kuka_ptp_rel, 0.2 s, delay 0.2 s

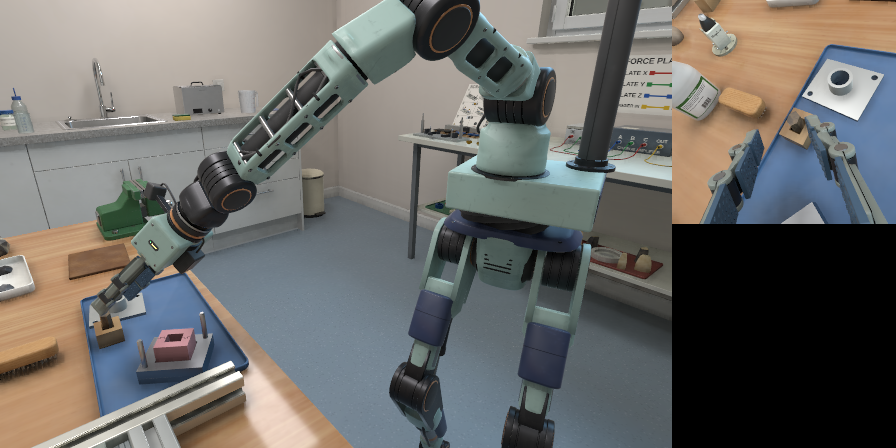R joints 5 66 -37 82 -4 3 -114, 631 -453 102, 35 -64 -69, -93 -34 -16, 50. Torso joints 371. Camera 915 176 447, -77 -53 -36, -56 83 -2

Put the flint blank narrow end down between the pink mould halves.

PTP_REL {A1 -0.01, A2 2.64, A3 -2.33, A4 1.31, A5 -0.39, A6 -7.89, A7 -3.82}
